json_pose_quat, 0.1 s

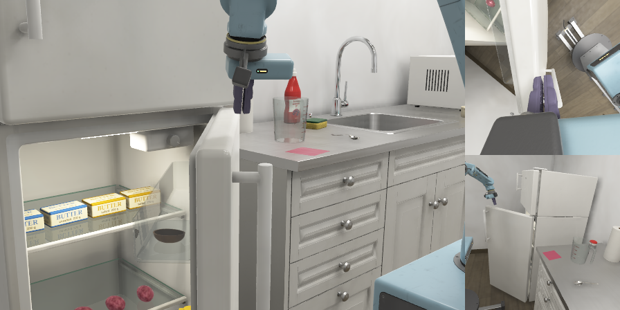R 376 338 214, 27 -15 -95, -51 -86 -1, 3. Base. Camera -284 911 309, 75 -63 -20, -64 -77 0
{"arm": {"position": [0.376, 0.338, 0.214], "rotation": [0.038, 0.952, -0.262, 0.153], "gripper": 0.003}, "base": [0.000, 0.000, 0.000]}

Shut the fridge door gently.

{"arm": {"position": [0.362, 0.328, 0.213], "rotation": [0.029, 0.969, -0.185, 0.163], "gripper": 0.006}}
